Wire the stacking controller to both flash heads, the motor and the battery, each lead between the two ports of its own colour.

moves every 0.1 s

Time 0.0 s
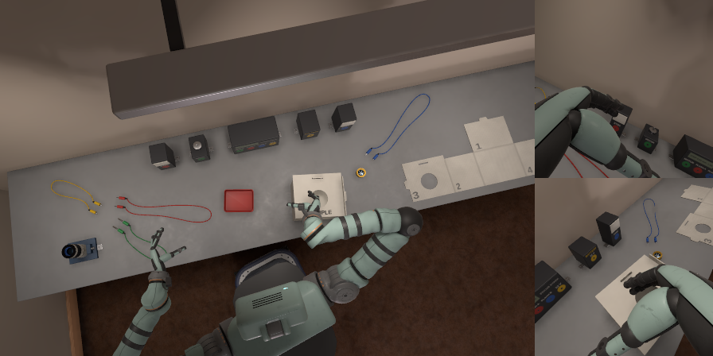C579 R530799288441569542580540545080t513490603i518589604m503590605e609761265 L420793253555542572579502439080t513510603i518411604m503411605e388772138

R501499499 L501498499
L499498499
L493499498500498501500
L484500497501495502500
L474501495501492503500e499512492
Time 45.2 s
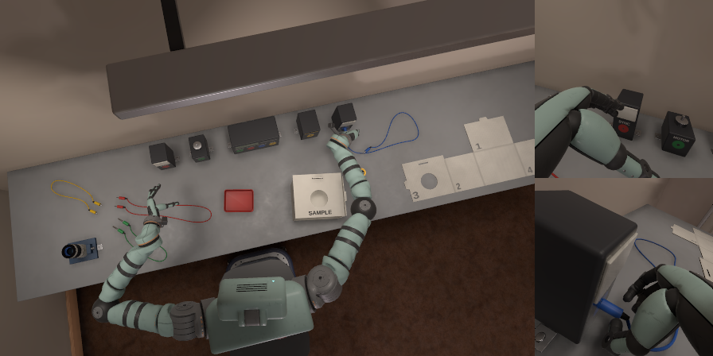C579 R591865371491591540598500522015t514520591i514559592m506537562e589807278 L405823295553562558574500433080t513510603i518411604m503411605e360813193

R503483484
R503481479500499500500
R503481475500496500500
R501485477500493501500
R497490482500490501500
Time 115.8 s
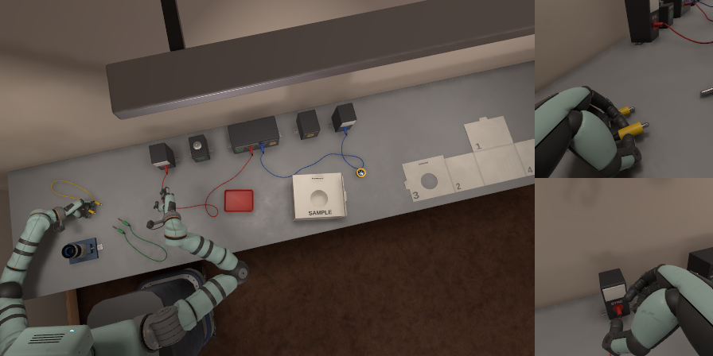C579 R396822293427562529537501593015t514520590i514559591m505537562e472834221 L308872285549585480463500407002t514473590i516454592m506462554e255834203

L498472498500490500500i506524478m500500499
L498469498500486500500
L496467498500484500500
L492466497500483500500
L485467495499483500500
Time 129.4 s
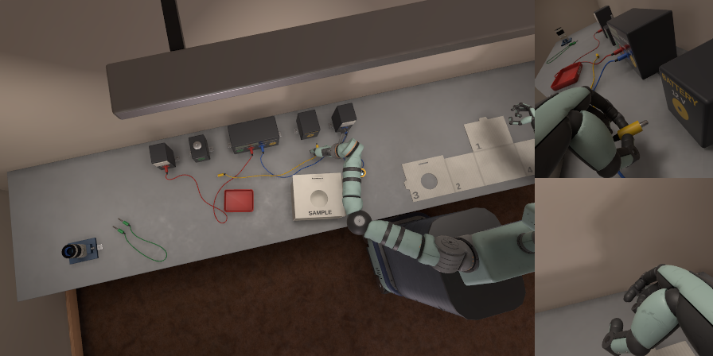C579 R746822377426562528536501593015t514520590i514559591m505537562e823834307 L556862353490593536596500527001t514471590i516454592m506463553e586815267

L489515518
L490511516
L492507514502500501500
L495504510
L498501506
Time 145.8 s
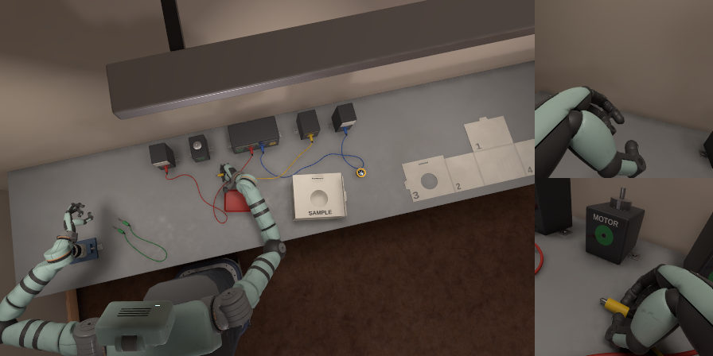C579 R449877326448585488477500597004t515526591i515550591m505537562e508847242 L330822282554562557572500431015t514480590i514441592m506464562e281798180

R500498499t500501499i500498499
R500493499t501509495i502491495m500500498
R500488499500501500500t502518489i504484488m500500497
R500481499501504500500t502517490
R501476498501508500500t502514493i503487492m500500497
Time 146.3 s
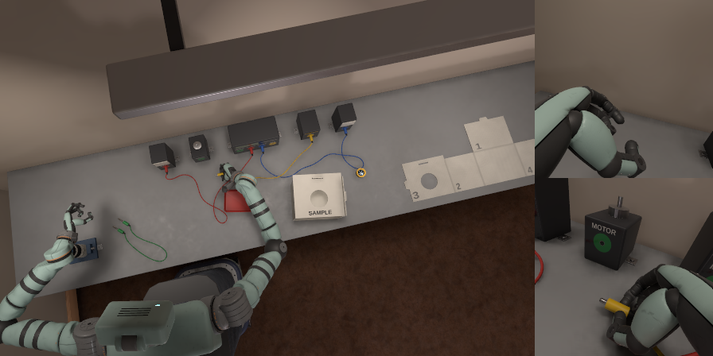C579 R449874326448585489479500598001t515528589i516547591m505537560e510846242 L330822282554562557572500431015t514480590i514441592m506464562e281798180

R503474498500511500500t502512495i503488494
R504475499499514500500t502515493i503486492m500500497
R509479500499517500500t503517490i504484489e503499498
R515484500500518499500t503520487i504481486m500500497e503502496
R520490500500518499500t503520488
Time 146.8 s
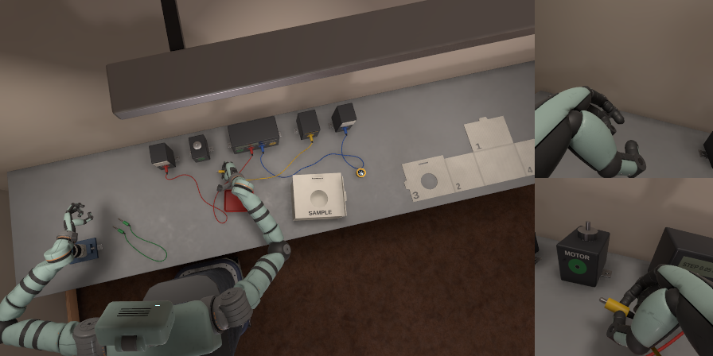C579 R453861327448585504508500600001t515529590i515547591m506537556e513844241 L330822282554562557572500431015t514480590i514441592m506464562e281798180

R523494501499518499500t503517490i504484489m500500498
R525496502499518499500t502513493i503487492m500500498
R525496502499518499500t502512494i503488493
R525496502499518499500i503488493m500501498
R525496502499518499500t502515491i503486490
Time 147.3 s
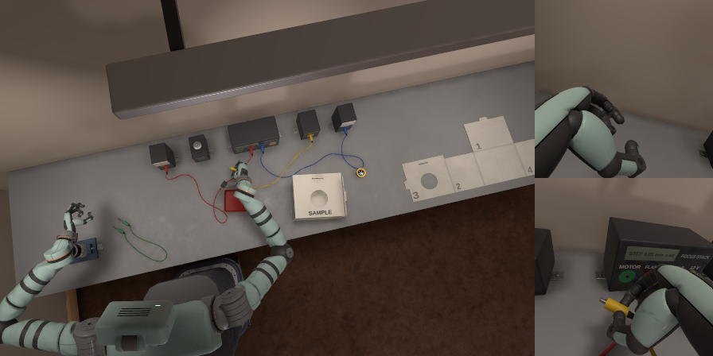C579 R466859328452586519539502592001t515529590i515547591m506537553e516845238 L330822282554562557572500431015t514480590i514441592m506464562e281798180

R525496502499518498500t502518489i504484488
R525497502499518498500t503520487i505481485
R525497502499518499500t503522485i505480483
R525496502499518499500t504524483i506478481
R525496502499518498500t504525482i506477480
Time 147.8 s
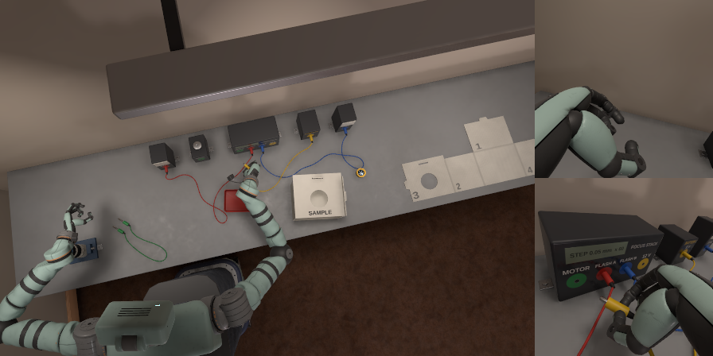C579 R482858331464587533571502571001t515529590i515547591m506538552e515846238 L330822282554562557572500431015t514480590i514441592m506464562e281798180

R524496502499518498500
R524496502499518498500
R525496503499518498500
R524496503500518499500
R524496502500518499500
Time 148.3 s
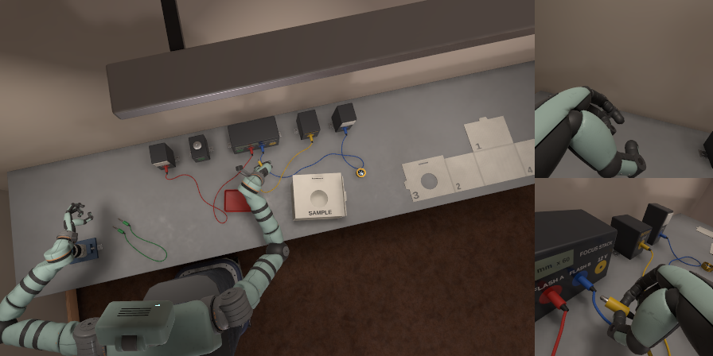C579 R496856333479589541591501542000t515529590i515547591m506538552e511847241 L330822282554562557572500431015t514480590i514441592m506464562e281798180

R522497502499516498500
R520497502499515498500
R516497501499512499500t504523483i506478481
R511497501500508499500t503521486i505480484
R506498500500505499500t503517489i504483487m500501499
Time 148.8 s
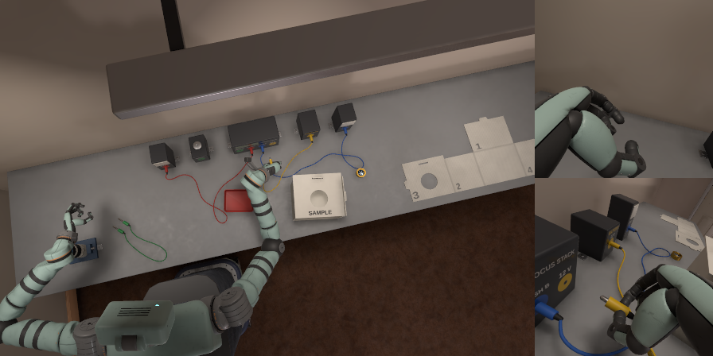C579 R506856334491590543598500520000t515529590i515547591m506538552e507846245 L330822282554562557572500431015t514480590i514441592m506464562e281798180

R502498499t502513493i503486491
Rt502511494i503488492
hold
hold
Rm500499501
R500499500
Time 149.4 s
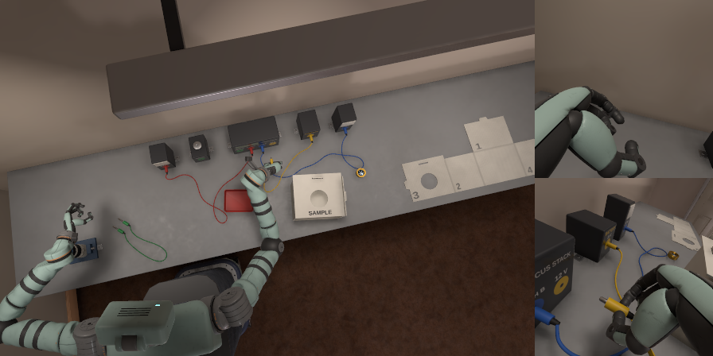C579 R507856334493590544599500517002t515528590i515547591m506539551e506846245 L330822282554562557572500431015t514480590i514441592m506464562e281798180

R501502504e503494503
R503506509
R504510514499499500500
R505513518
R505514521499500500500t501515492i503486490
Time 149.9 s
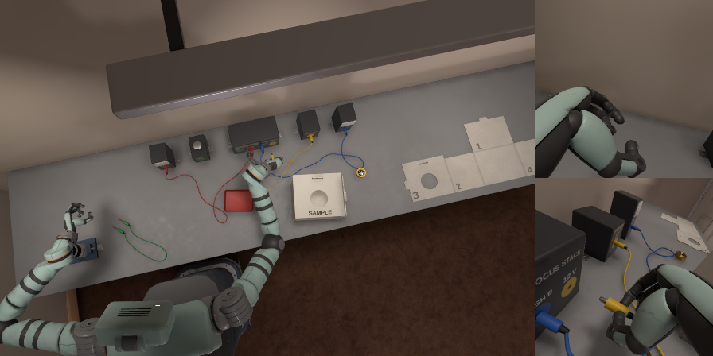C579 R508861341493590542598500518001t515528590i515547591m506538552e506842248 L330822282554562557572500431015t514480590i514441592m506464562e281798180

R505514521499500500500t502518490i504484488
R503512518t503520488i505482486
R502508515500499500500t503522486i505480483
R500503511t504524483i506478480
R500500507t504525482i506477479
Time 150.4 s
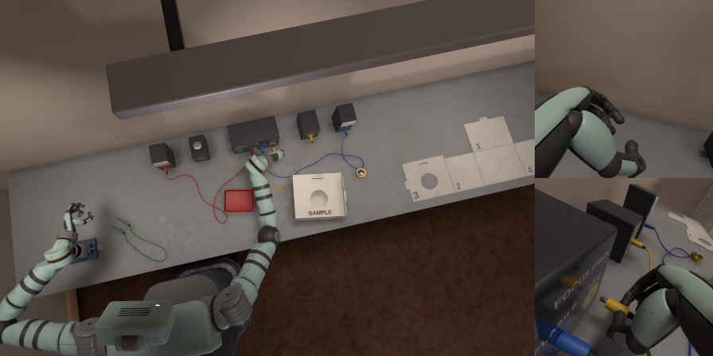C579 R510867351493591541598500518001t515529590i516547591m506538552e503837255 L330822282554562557572500431015t514480590i514441592m506464562e281798180

R500499503500500500500t504524484i506478481
Rt503520488i505481485m500501499
R500498498t502516491i504484488m500501498
Rt501512494i503488491m500501499
R500498499i503488492
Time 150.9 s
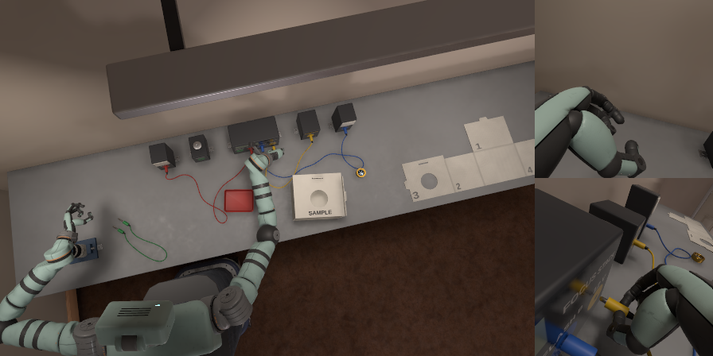C579 R510867352493591541598500518002t515529590i515547591m506539551e502836256 L330822282554562557572500431015t514480590i514441592m506464562e281798180

R499498500m500499501
R499499501
R499499503
R499498503
R500497501
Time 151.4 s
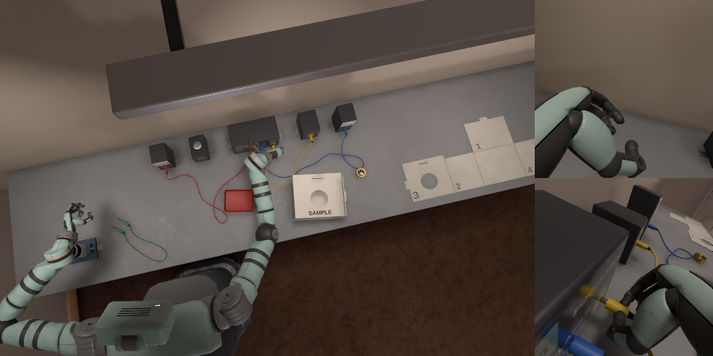C579 R509867353493591541598500518001t514528590i515547591m506538552e501835257 L330822282554562557572500431015t514480590i514441592m506464562e281798180

R500498500t502513494i503487491m500500501
Rt503516491i504484488
Rt503519489i504482486
R500498500t504522486i505480483
R500498502t505525483i506478480
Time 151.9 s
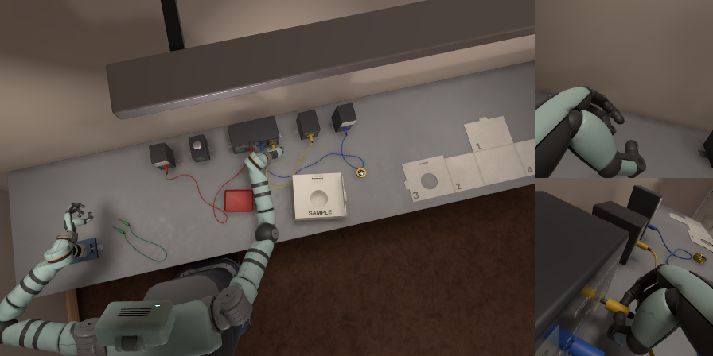C579 R509867353493591541598500518001t514529590i516547591m506538553e500835257 L330822282554562557572500431015t514480590i514441592m506464562e281798180

R499498504t505525482i506477479
R497498504
R495498505
R495498506
R494498506
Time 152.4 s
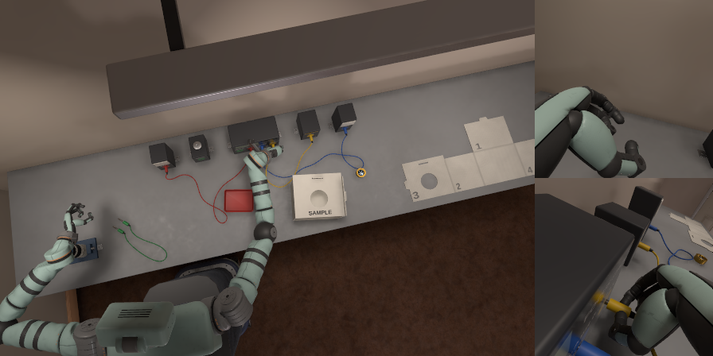C579 R509867355493591540598500518001t513530590i515548591m506538553e499834259 L331822282554562557572500431015t514480590i514441592m506464562e281798180

R494498507
R494498508
hold
hold
R497498502
R498498500
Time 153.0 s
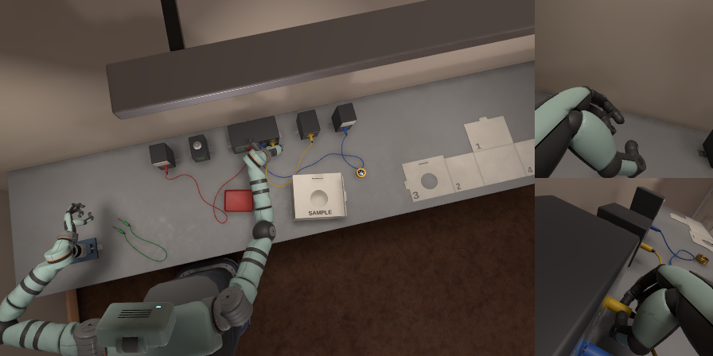C579 R508867356493591541598500518000t513530589i515548592m506538553e498833260 L331822282554562557572500431015t514480590i514441592m506464562e281798180

R499498498
R500498497
hold
hold
Rt503520487i504481486
Rt501507496i502492496
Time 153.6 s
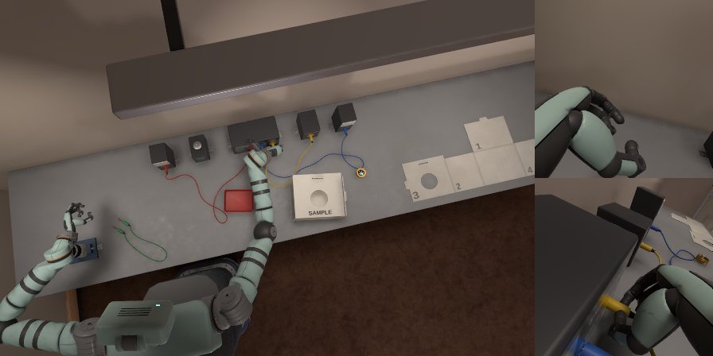C579 R508867355493591541598500518001t514530590i516548592m506538553e499834259 L330822282554562557572500431015t514480590i514441592m506464562e281798180

Rt500499500i500500501
Ri499501500
Rt500498500i499501500
Rt500498500i499502499
Rt500494500i499506499m500500501
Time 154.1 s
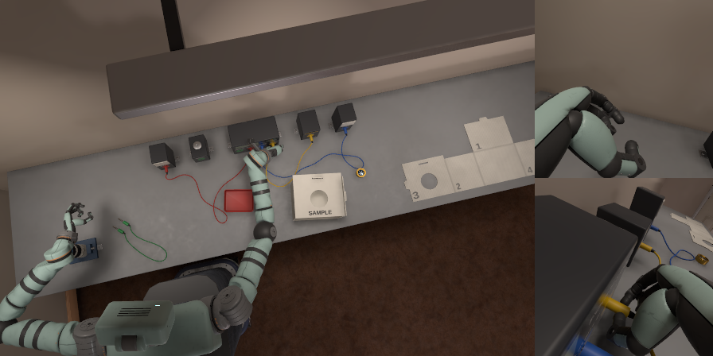C579 R508867355493591541598500518005t514527590i515551592m506538553e499834259 L330822282554562557572500431015t514480590i514441592m506464562e281798180

Rt500490501i499511498m500499505
Rt500493501i499510499m500498506
Rt500497500i499505500m500499506
Ri500500501m500500505
hold
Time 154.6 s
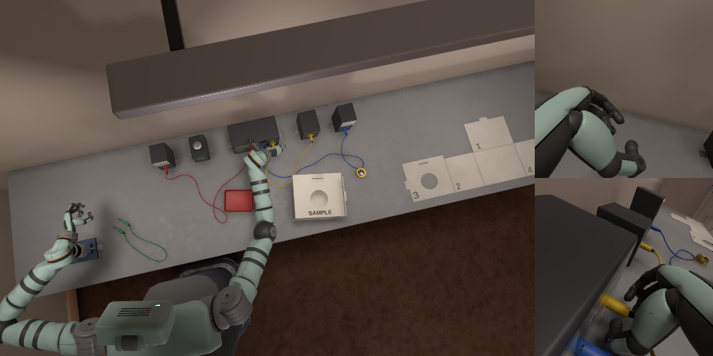C579 R508867355493591541598500518016t514520590i514560592m506536560e499834259 L330822282554562557572500431015t514480590i514441592m506464562e281798180

R500498498
R500496497m500500501
R501493496
R502489491
R503485486e511503493
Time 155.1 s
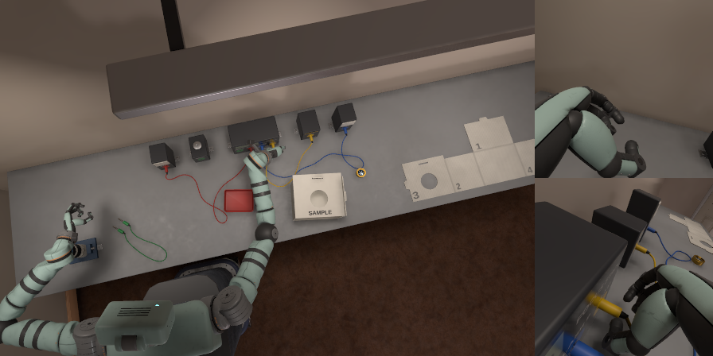C579 R509864353493591541598500518015t514520590i514559592m506536562e500835257 L330822282554562557572500431015t514480590i514441592m506464562e281798180

R504480481
R503476477500499500500
R500471477500497500500
R495467479500495500500
R485468484500493500500
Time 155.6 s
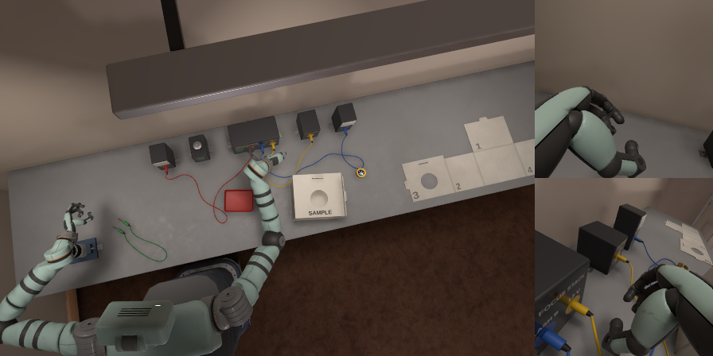C579 R508849342490591541597500524015t514520590i514559592m506536562e507839251 L330822282554562557572500431015t514480590i514441592m506464562e281798180

R476471488500491501500
R467478489500491501500e491503503
R459486489501491501500e487505503
R455491489501490501500e482509503
R453494488500490501500e478510503
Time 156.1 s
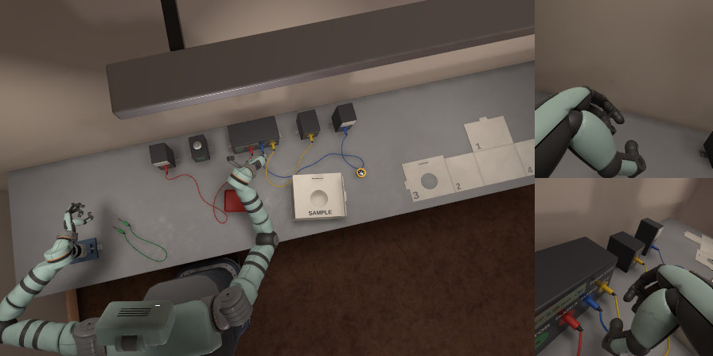C579 R486841336482590540591500541015t514520590i514559592m506536562e501842252 L330823282554562557572500431015t514480590i514441592m506464562e281798180

R451496487500491500500e477509503
R451497487501491500500
R452497488501491501500
R453496488500491501500
R453496487500490501500e477504503
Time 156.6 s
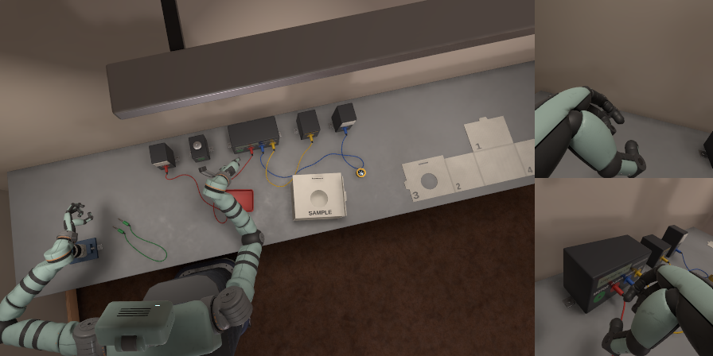C579 R459840329475589537583500556015t514520590i514559592m506536562e487847253 L330822282554562557572500431015t514480590i514441592m506464562e281798180

R452497487501490501500e479502502
R452497488501491501500e477501502
R453496488501491501500e476500503
R453497487500491501500e477499503
R453496487500491501500
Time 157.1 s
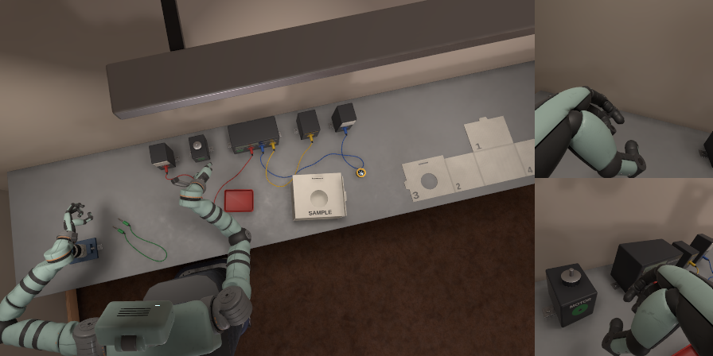C579 R431839322468589533571500570015t514520590i514559592m506536562e473848254 L330822282554562557572500431015t514480590i514441592m506464562e281798180

R453496488501490501500
R453496488501490502500e480494503
R456497488501491502500e482493504
R462497489501492501500e484493504
R471497492500494501500e487493503
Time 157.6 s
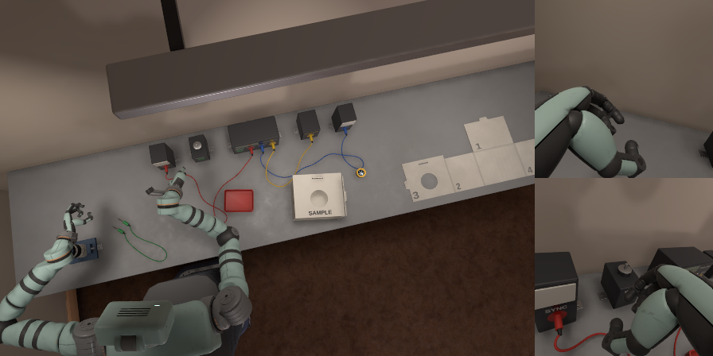C579 R408838317462588529560500580015t514520590i514559592m506536562e462846255 L330823282554562557572500431015t514480590i514441592m506464562e281798180

R479497494500496501500e490494503
R490498496
hold
hold
hold
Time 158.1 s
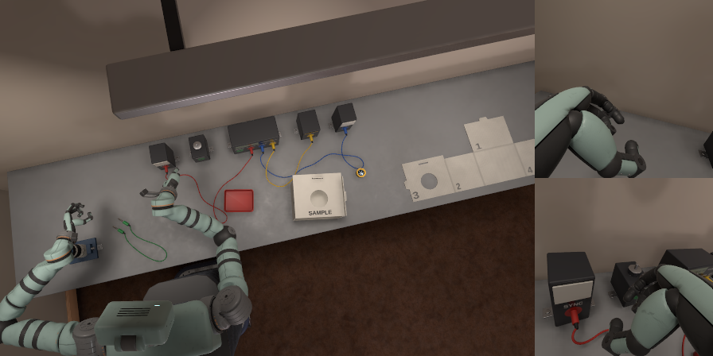C579 R402837315460588528557500582015t514520590i514559592m506536562e459844255 L330822282554562557572500431015t514480590i514441592m506464562e281798180

R501498499
hold
B498502500
B494508500
B487517500
B480526500
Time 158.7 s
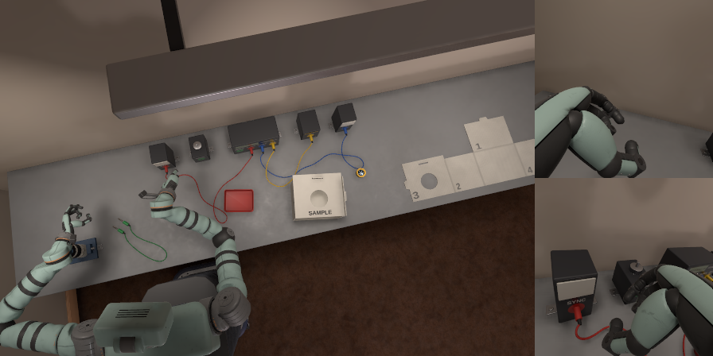C579 R400838313460588527557501582015t514520590i514559592m506536562e455844252 L328823280554562557572500431015t514480590i514441592m506464562e278798176

B474534501
B469541501
B465546501
B462549501
B461550501
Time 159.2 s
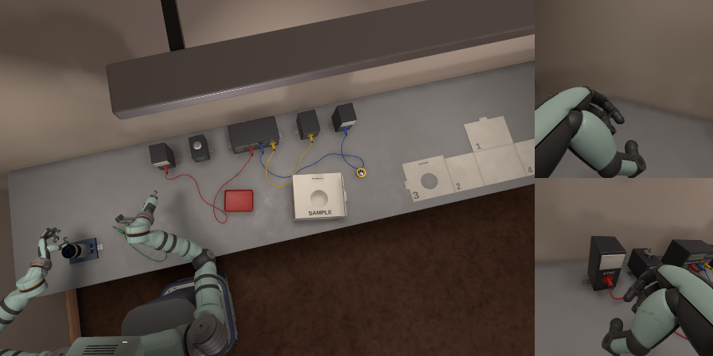C579 R379837289460588527557500582015t514520590i514559592m506536562e436844230 L308822256554562557573500431015t514480590i514441592m506464562e259798154

B461550501
B462549501
B465546500
B469541500
B473535501
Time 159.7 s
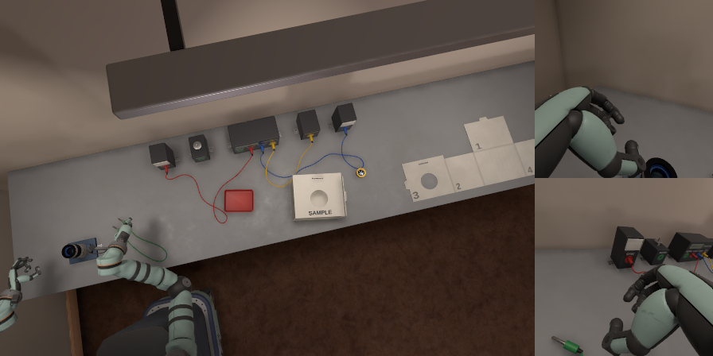C579 R359837266460588528557500582015t514520590i514559592m506536562e415844205 L287822232554562557573500431015t514480590i514441592m506464562e237798129

B479528501
B486519500
B492510500
hold
hold
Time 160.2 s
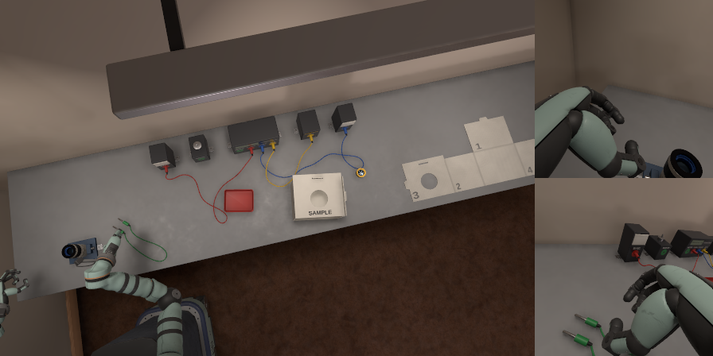C579 R350837255460588527557500582015t514520590i514559592m506536562e407844196 L278822222554562557573500431015t514480590i514441592m506464562e230799120

hold
hold
hold
hold
hold
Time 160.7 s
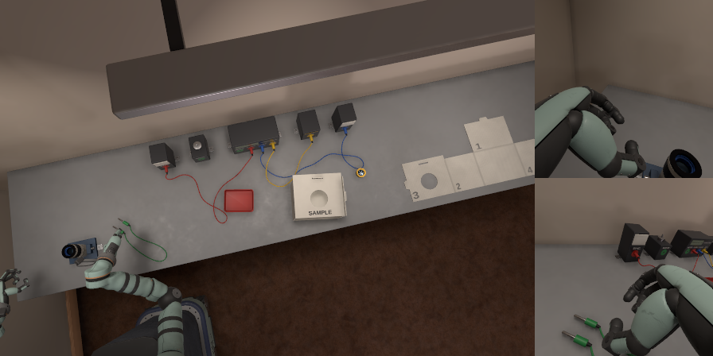C579 R350837255460588527556500583015t514520590i514559592m506536562e407844196 L278822222554562557573500431015t514480590i514441592m506464562e230798119

hold
hold
hold
R502506499500499500500
R503515500500498500500
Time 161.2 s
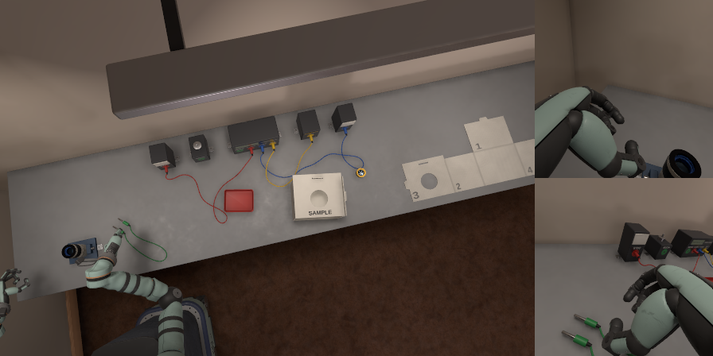C579 R350839256460588527556500583015t514520590i514559592m506536562e408845196 L278822222554562557573500431015t514480590i514441592m506464562e230798120

R504524502500497500500
R504531503500497501500
R502534504500497501500e521503500
R498534505500497500500e516500501
R493532507e506499501
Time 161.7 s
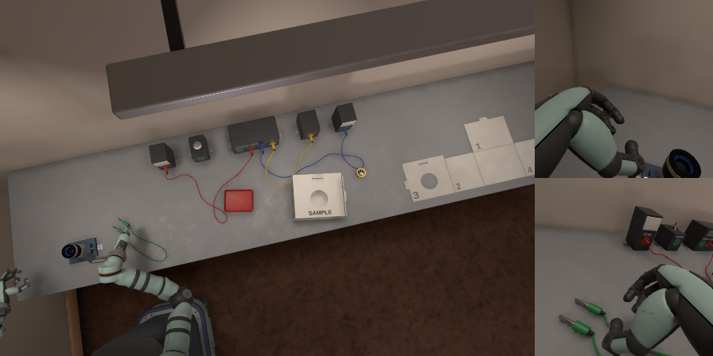C579 R350856258459588525552500586015t514520590i514559592m506536562e418847195 L278822222554562557573500431015t514480590i514441592m506464562e230798120

R489529507e498498502
R487526507
R488522507500499501500
R491516505
R494511503
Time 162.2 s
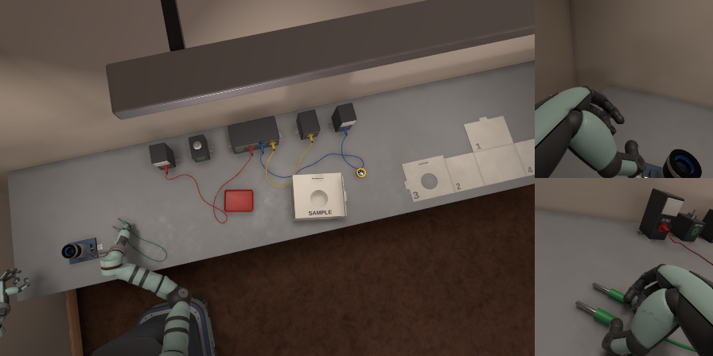C579 R344871262458588524551500586015t514520590i514559592m506536562e415847196 L278823222554562557573500431015t514480590i514441592m506464562e230798120

R498505501
hold
hold
hold
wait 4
R500502500t501505500i501495500
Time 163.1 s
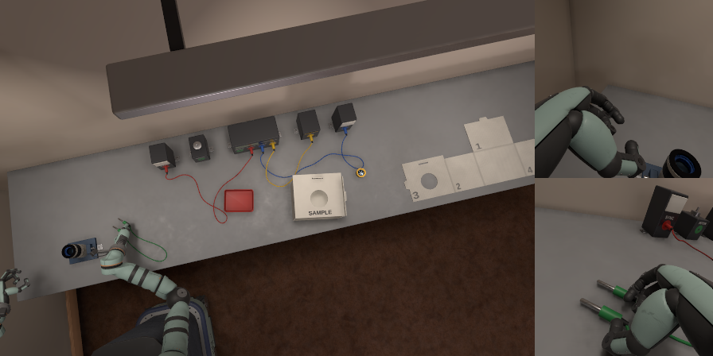C579 R343872263458587524551500586015t514520590i514559592m506536562e414846196 L278822222554562557573500431015t514480590i514441592m506464562e230798120

R499506500500501500500
R499508500i500495500
R499507500501501500500i500495500
R499503499t500501500i500495500
R500500498500500500500t500501500i501495500
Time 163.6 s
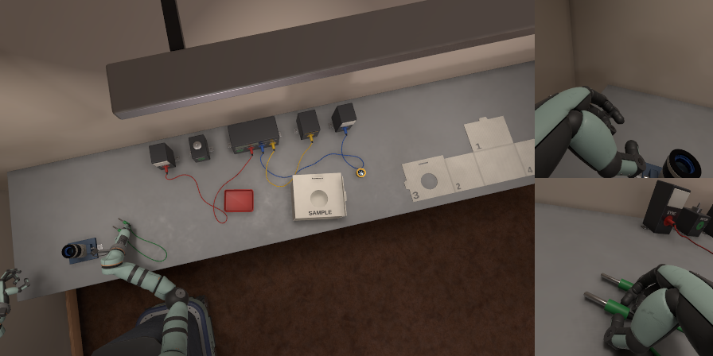C579 R342876263458587525552500586006t515525590i515551592m506536562e413847195 L278822222554562557573500431015t514480590i514441592m506464562e230798120

Rt500502500i501495500
Rt500503500i501495500
Rt500500499i500499499
Rt500503498i500496497m500500499
R501498500t500508496i501492495m500500497
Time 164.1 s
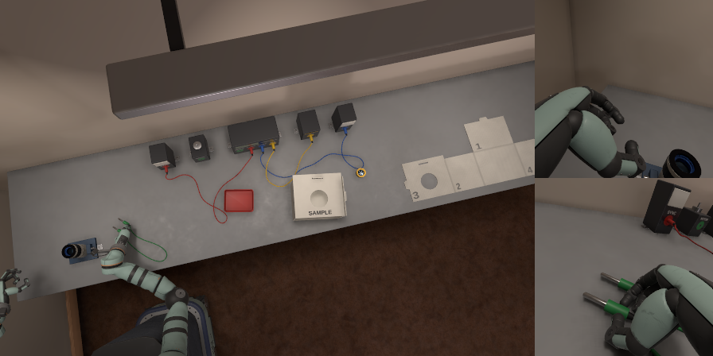C579 R342876263459587525552500586004t515526590i515548591m506536561e413847195 L278822222554562557573500431015t514480590i514441592m506464562e230798120

R501493500t502517492i503485490
R501487499500501500500t503524485i505479483m500500497
R501481498500504500500t504525483i506478481m500500497
R502475499500508500500t504525483i506477481e489495503
R505473499500511500500t503522486i505479484m500500497e487495502
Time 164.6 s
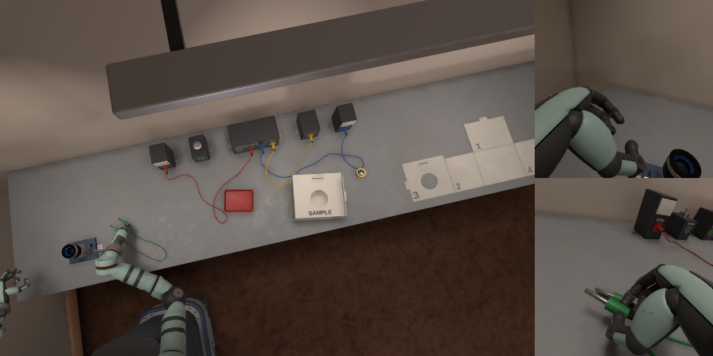C579 R342869263460587528557500582002t515528590i515548592m506537557e410846195 L278822222554562557573500431015t514480590i514441592m506464562e230798120

R510475499500513500500t502517490i504482488e487498499
R520479500500513500500t502515491i504484489m500500497
R529485500500512499500t502518489i504482487
R538491501500511499500t502521487i505480484
R545494502500510499500t503523485i506478482m500501499e517509495
